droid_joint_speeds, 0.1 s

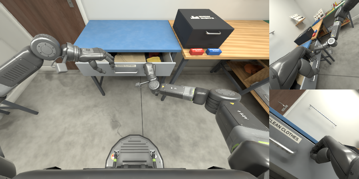R joints 69 29 -94 86 -39 -56 113, 672 -81 104, 78 10 -61, 61 8 79, 0, tips 15 39 124, 21 49 125, 4 44 122, -12 47 120, -27 53 109. L joints 77 60 -57 115 99 -53 -15, 479 135 274, 13 -28 -95, -42 85 -31, 31, tips 15 -24 124, 21 -69 125, 4 -70 125, -12 -71 121, -28 -72 109. Torso joints 187. Base. Head 0 48. Camera 147 1 598, 54 0 -84, 0 -100 0

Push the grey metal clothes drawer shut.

[0.03, -0.18, 0.08, -0.46, -0.10, 0.27, 0.15, 1.00, 0.000, 0.000, 0.000, 0.000, 0.000, 0.000, 0.000, 0.000, 0.000, 0.000, 0.000, 0.000, 0.000, 0.000, 0.000, 0.00, 0.00, 0.00, 0.00, 0.00, 0.00, 0.00, 0.67, 0.000, 0.000, 0.000, 0.000, 0.000, 0.000, 0.000, 0.000, 0.000, 0.000, 0.000, 0.000, 0.000, 0.000, 0.000, 0.000, 0.000, 0.000, 0.00, 0.00, 0.00]
